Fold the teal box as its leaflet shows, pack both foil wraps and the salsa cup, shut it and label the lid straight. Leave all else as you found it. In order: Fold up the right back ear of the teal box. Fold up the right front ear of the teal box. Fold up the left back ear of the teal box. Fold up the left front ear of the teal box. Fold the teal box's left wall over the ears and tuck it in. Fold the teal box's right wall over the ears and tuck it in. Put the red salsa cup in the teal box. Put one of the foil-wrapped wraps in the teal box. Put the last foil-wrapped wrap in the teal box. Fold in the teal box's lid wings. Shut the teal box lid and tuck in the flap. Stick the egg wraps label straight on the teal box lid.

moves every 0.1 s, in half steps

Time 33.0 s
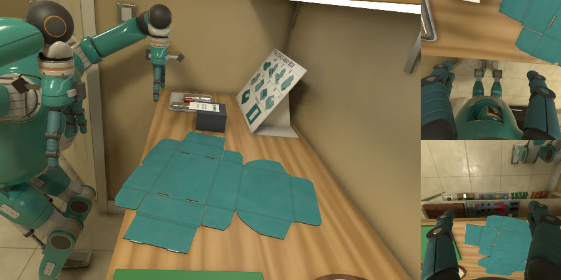C527 R428579385500600500490500600126t500425646i512574647m488574647e371551348 L458581490500600500509500400126t500575645i512426647m488426647e437536561

hold
R500496500 L500496500
R500486500e510504495 L500484500e504500498
R499472501e515498492 L499470499e507494498
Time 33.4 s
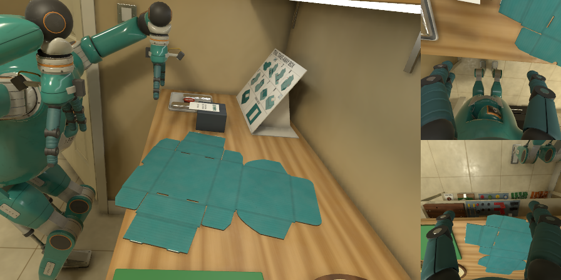C527 R428576385500600500490500600126t500425646i512574647m488574647e372551348 L458578490500600500509500400126t500575645i512426647m488426647e437536560

R500460500501500499500e514482494 L500460500501500499500e506482497
R499452499e507466498 L499452501e501472496
R497444500499500499500e508458500 L497442500e497464494
R497448500e503456500 L497446500499500499500e494462495
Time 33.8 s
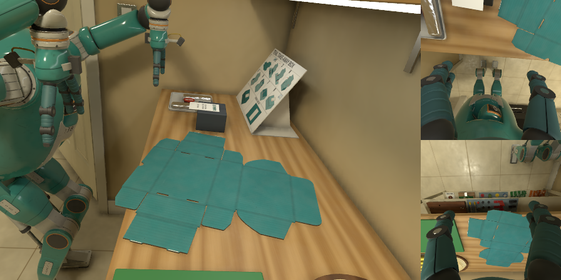C527 R427565385501600500490500600126t500425646i512574647m488574647e374545347 L458566490501600500509500400126t500575645i512426647m488426647e438530559

R500456500e500458500 L500454500e493462499
R500460500e499460499 L500460500e493462496
R500456500501500499500e497458500 L499456499501500499500e491458495
R500458500e496458499 L499456499e488458495
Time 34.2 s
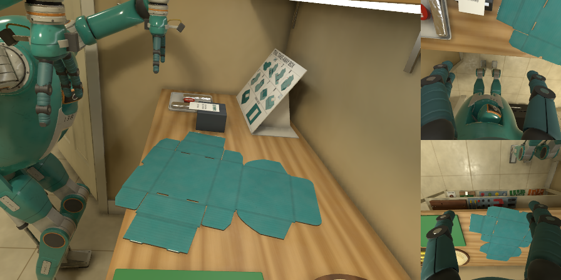C527 R427555385501600501490500600126t500425646i512574647m488574647e374536347 L457556490502600501509500400126t500575645i512426647m488426647e436521558

R497458500e496458499 L499458501e487458496
R497458500e496456499 L499458501e484456496
R500456500e494450500 L500456500e480454495
R500456500e490446502 L500456500e477454492
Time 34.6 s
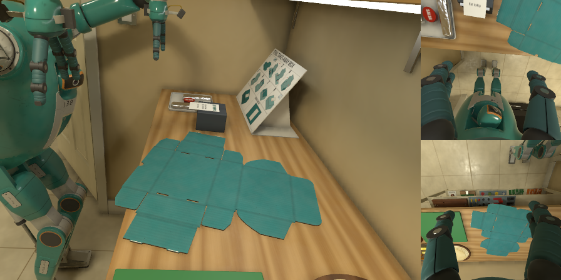C527 R427547385501600501490499600126t500425646i512574647m488574647e373526347 L457548490502600501509500400126t500575645i512426647m488426647e432511557

R500460500e489446503 L500462500e476458491
R503470500e489446503 L503472500e474464490
R504482501499500501500e485444505 L506484500500500503500e474472490
R506494500500500503500 L506500500499500504500e486492492
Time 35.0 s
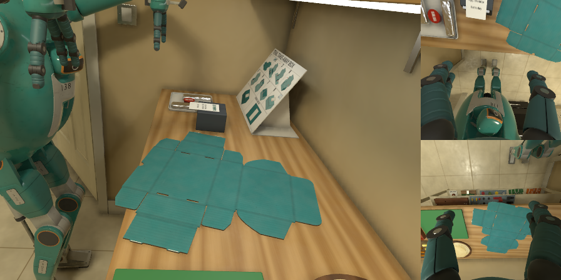C527 R427539385501600500490500600126t500425646i512574647m488574647e370513348 L458541490500600500509500400126t500575645i512426647m488426647e426502555

R506506500499500504500e503492503 L504512501e500510497
hold
L500496500
hold
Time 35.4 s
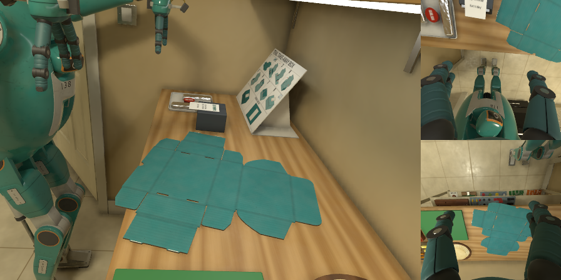C527 R428540385499600500490500600126t500425646i512574647m488574647e371512348 L458543490499600500509500400126t500575645i512426647m488426647e426504555

hold
hold
hold
hold
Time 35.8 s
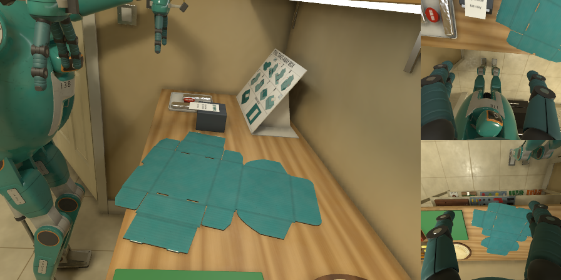C527 R428540385499600500490500600126t500425646i512574647m488574647e371512348 L458543490500600500509500400126t500575645i512426647m488426647e426504555

hold
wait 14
B500499500
B501496499
B503491498
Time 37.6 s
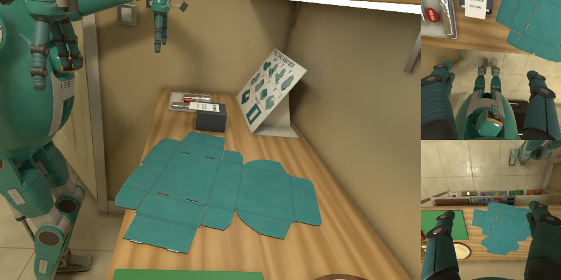C527 R428540385499600500490500600126t500425646i512574647m488574647e371512347 L458542490500600500509500400126t500575645i512426647m488426647e427504554

B504486496
B505482495
B506479495
B507475494
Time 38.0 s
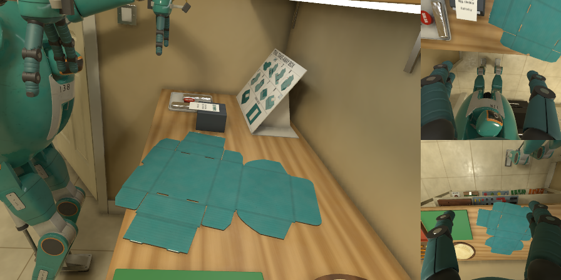C527 R429540376499600500492500600126t500425646i512574647m488574647e372512340 L461542481500600500507500400126t500575645i512426647m488426647e430504546

B508472493
B509469492
B510467492
B510465491
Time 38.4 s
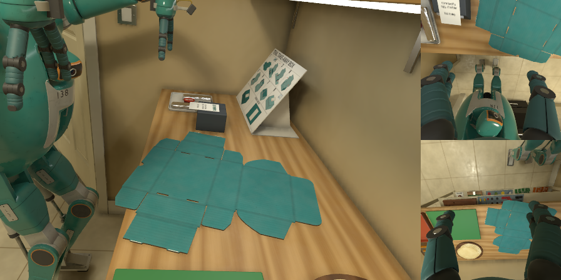C527 R431540363499600500494500600126t500425646i512574647m488574647e374512327 L465542467500600500505500400126t500575645i512426647m488426647e437504531

B510464491
B510463491
B511462491
B511462490
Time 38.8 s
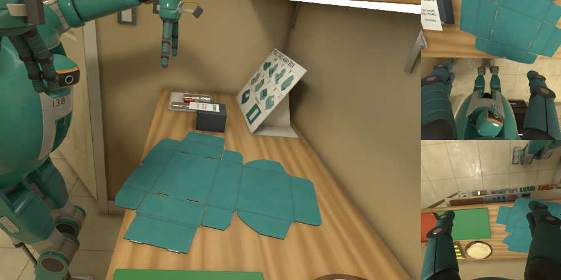C527 R434540343499600500497500600126t500425646i512574647m488574647e375512310 L471542446500600500502500400126t500575645i512426647m488426647e444504513

B510464491
B510465491
B510467492
B509469492
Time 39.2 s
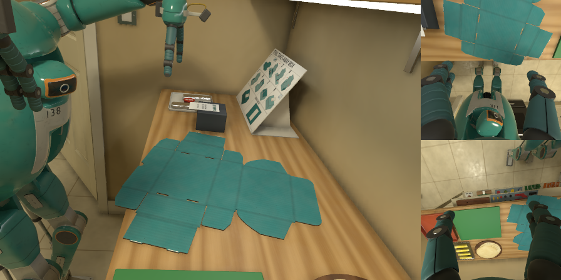C527 R436540326499600500500500600126t500425646i512574647m488574647e376512294 L476542427500600500499500400126t500575645i512426647m488426647e451504495

B508471493
B507474494
B506478494
B505483495
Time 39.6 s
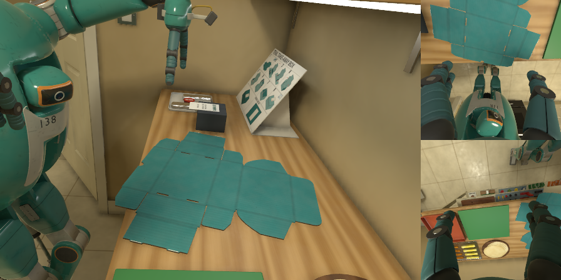C527 R437540314499600500501500600126t500425646i512574647m488574647e376512283 L479542415500600500498500400126t500575645i512426647m488426647e455504482

B504487497
B503490498
B502494499
hold
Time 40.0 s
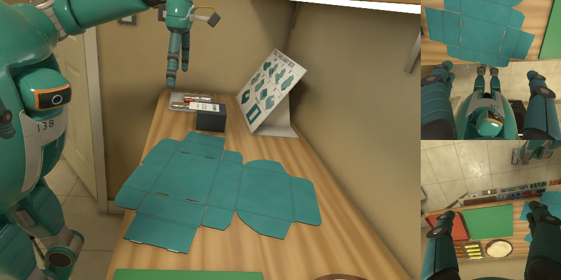C527 R438540307499600500502500600126t500425646i512574647m488574647e377512278 L481542408500600500497500400126t500575645i512426647m488426647e457504477

hold
hold
hold
hold
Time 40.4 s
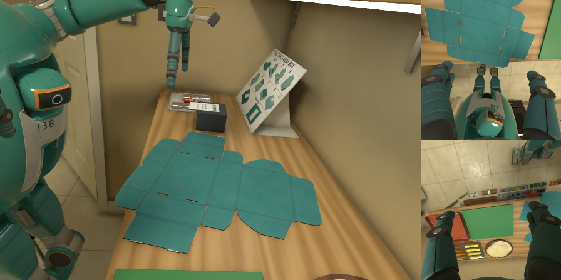C527 R438540308499600500502500600126t500425646i512574647m488574647e377512278 L480542409500600500497500400126t500575645i512426647m488426647e457504477

hold
hold
R500502500500498500500
R503504497501494499500
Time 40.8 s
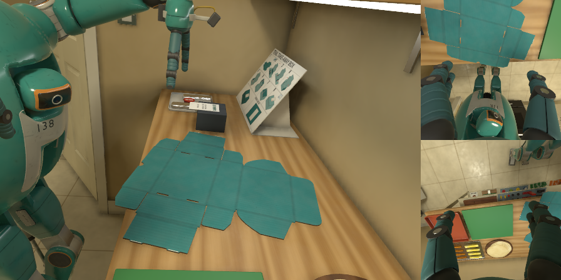C527 R438540308499600500502500600126t500425646i512574647m488574647e377512278 L481542408500600500497500400126t500575645i512426647m488426647e457504477

R504506496504492498500
R507508495504490498500
R508510494506486497500
R510512495506484497500e498516493
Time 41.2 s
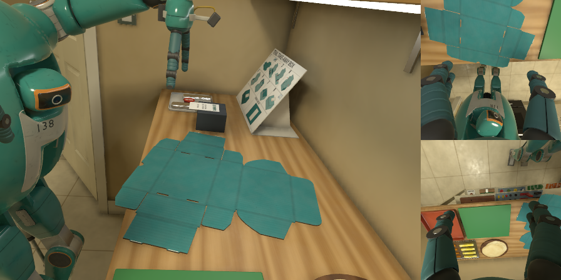C527 R439542307501600503493497600126t500425646i512574647m488574647e376513277 L481542408500600500497500400126t500575645i512426647m488426647e457504477

R511516494507482495500e503518494
R514518494507478495500e500518494
R515520492508474494500e500520494
R520522494508472494500e504524493
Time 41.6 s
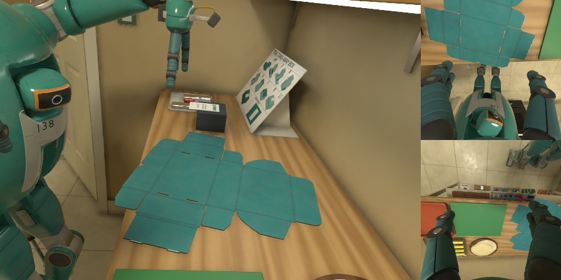C527 R442545306503600508480492598126t500425646i512574647m488574647e376517276 L481542408500600500497500400126t500575645i512426647m488426647e457504477

R521524495510470493500e504526493
R524528498509466490500e505524494
R527532500509464490500e508526494
R530534503511460488500e514530494
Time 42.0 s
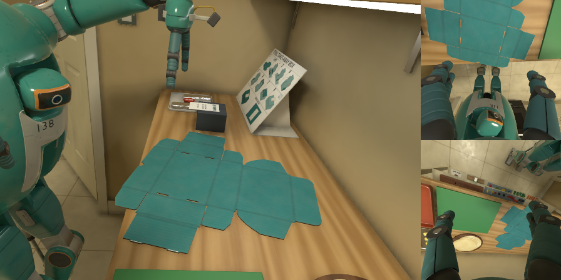C527 R448552305506598518453487587126t500425646i512574647m488574647e378523275 L480542408500600500497500400126t500575645i512426647m488426647e457504477

R534534507509458487500e517534494
R536536511508456486500e524532495
R537538515509454484500e525532496
R542538520508452483500e528532499 Le501502499
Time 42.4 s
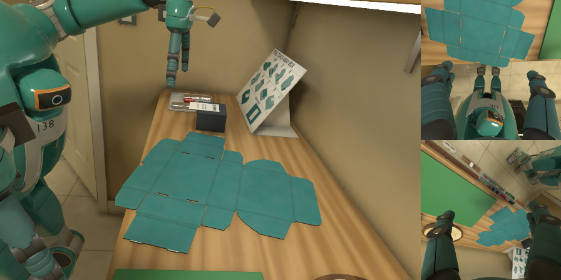C527 R455559308509596528425487565126t500425646i512574647m488574647e382529274 L481542408500600500497500400126t500575645i512426647m488426647e457504477

R544540527508450483500
R545534534508448480500e540524504
R545540536505446480500e541524505
R547536541503446479500e544518508
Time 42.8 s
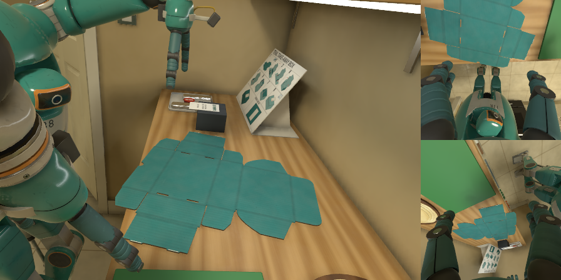C527 R465568315509593537405497531126t500425646i512574647m488574647e391536275 L480542408500600500497500400126t500575645i512426647m488426647e457504477

R547534546502444477500e546514509
R546532548499444477500e549510512
R543532551499444477500e550506514
R543524551498444476500e550498516
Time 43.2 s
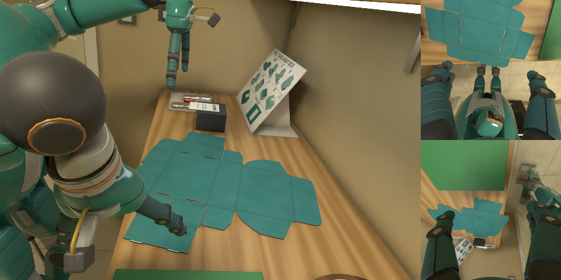C527 R475574326508591541402513489126t500425646i512574647m488574647e402538278 L481542408500600500497500400126t500575645i512426647m488426647e457504477

R539528552496444478500e549498518
R537522551495446479500e547492519
R534522548493448478500e546488521
R532518545492448479500e543484521
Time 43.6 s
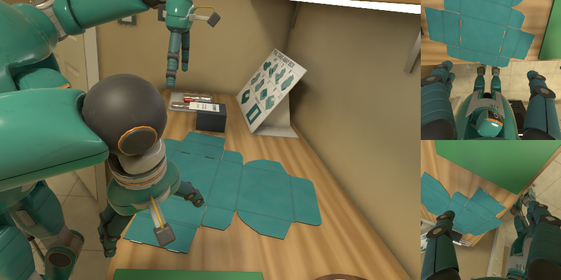C527 R484580337505591541418527450126t500425646i512574647m488574647e413537282 L481542408500600500497500400126t500575645i512426647m488426647e457504477

R529514543491450481500e542480522
R527514539491452481500e539480522
R525512534491454481500e535478521
R521510530489458482500e531476520
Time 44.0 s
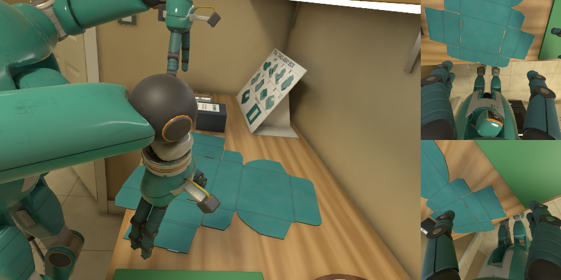C527 R490583346505593536446533422126t500425646i512574647m488574647e422532287 L481542408500600500497500400126t500575645i512426647m488426647e457504477

R519508526489460485500e528476520
R518504519488462486500e525476520
R516504515490468488500e521478519
R515504514491472489500e518480516
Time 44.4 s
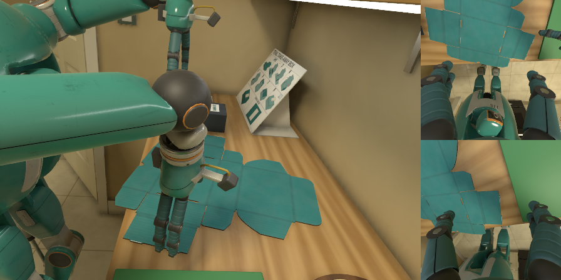C527 R493585350506595530474530408126t500425646i512574647m488574647e428527292 L480542408500600500497500400126t500575645i512426647m488426647e457504477

R513502512491474489500e516480515
R510502509491478492500e513484512
R509498505493482493500e509484511
R506500503494486495500e506488508
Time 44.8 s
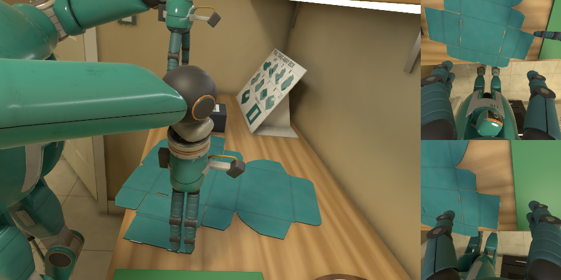C527 R496585352507597525492526404126t500425646i512574647m488574647e430523295 L481542408500600500497500400126t500575645i512426647m488426647e457504477

R504500501497492497500
R503502500499496499500
R501500501
hold
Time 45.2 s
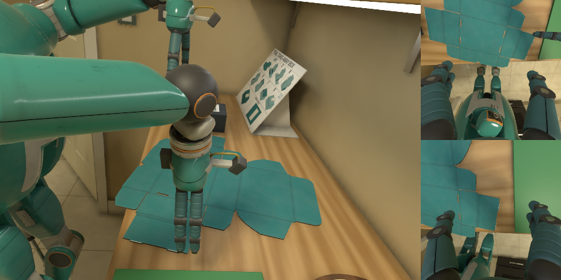C527 R497585352508597524497524403126t500425646i512574647m488574647e431523296 L481542408500600500497500400126t500575645i512426647m488426647e457504477

hold
hold
Rt500507500i500493500m500493500 L497534530497502500500t500492500i500508500m500508500e498500544
Rt500512500i500488500m500488500 L494570560494504503500t500488500i500512500m500512500e498516582
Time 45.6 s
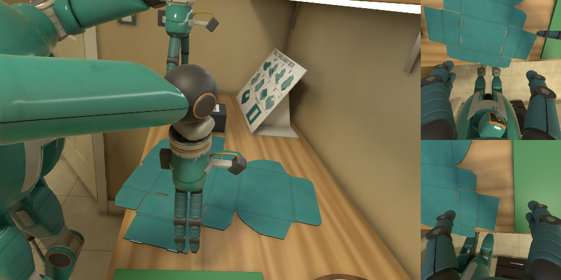C527 R497585352508597524497524403124t500429646i512570647m488570647e431523296 L480547412500600499496499400124t500571646i512430647m488430647e456504480

Rt500511500i500489500m500489500 L494584574493506505500t500488500i500511500m500511500
R501498501t500509499i500490499m500490499 L494580571494506503500t500491499i500509499m500509499
Rt500507500i500489500m500489500 L493582570494506503500t500497502i500504501m500504501
Rt500506500i500489500m500489500 L491582568494506503500t500503500i500502500m500502500
